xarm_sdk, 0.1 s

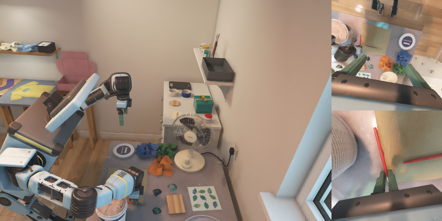R 557 -136 14, 0 -1 -100, 0 100 -1, 9. L 461 105 407, 0 0 -100, 0 100 0, 110. Base. Camera 683 -988 1129, 1 86 -52, 100 3 6
right.set_servo_cartesian([556.6, -136.2, 13.6, -179.7, 0.2, 179.9])
right.set_gripper_position(72)
left.set_servo_cartesian([460.7, 104.8, 406.6, -179.9, 0.0, 180.0])
left.set_gripper_position(850)
base.move(0.0, 0.0, 0.0)

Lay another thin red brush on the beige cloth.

right.set_servo_cartesian([557.4, -135.1, 27.6, -180.2, 0.0, 179.8])
right.set_gripper_position(49)
base.move(0.0, -0.1, 0.0)
